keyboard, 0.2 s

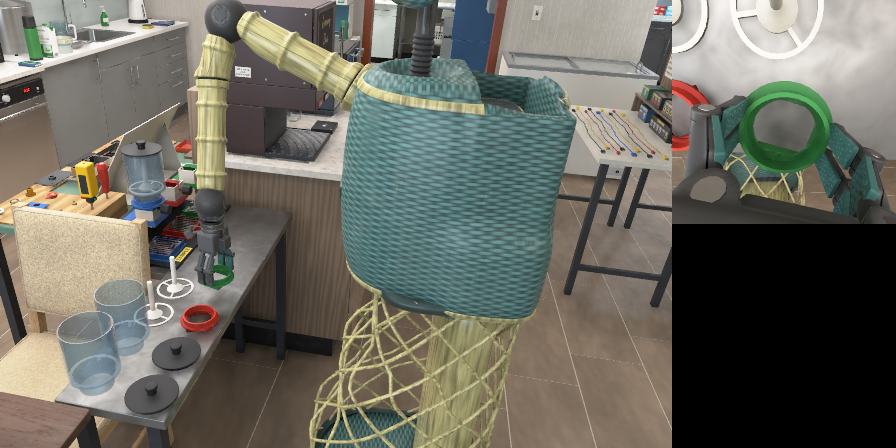R -313 882 1344, 1 100 0, 42 0 91, 85. Base. Camera 952, 2 46 89, 100 -4 0

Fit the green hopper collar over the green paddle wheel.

> a14 r28 w38 q1 j1 x10
